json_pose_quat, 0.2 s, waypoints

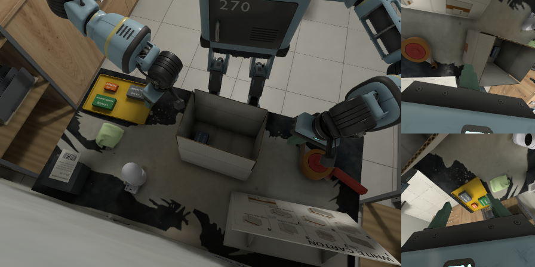R 349 -264 996, -15 -31 -94, 89 -46 1, 81. L 459 172 1039, -5 -31 -95, -15 -94 32, 0. Base. Camera 768 -28 1727, -39 -9 -92, -17 98 -2
{"right": {"position": [0.349, -0.264, 0.996], "rotation": [0.095, 0.840, 0.513, -0.148], "gripper": 0.081}, "left": {"position": [0.459, 0.172, 1.039], "rotation": [0.159, 0.984, -0.078, -0.013], "gripper": 0.000}, "base": [0.000, 0.000, 0.000]}

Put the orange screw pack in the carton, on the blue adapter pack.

{"right": {"position": [0.323, -0.313, 0.967], "rotation": [0.073, 0.891, 0.423, -0.147]}, "left": {"position": [0.458, 0.172, 1.038], "rotation": [0.159, 0.984, -0.078, -0.014]}}
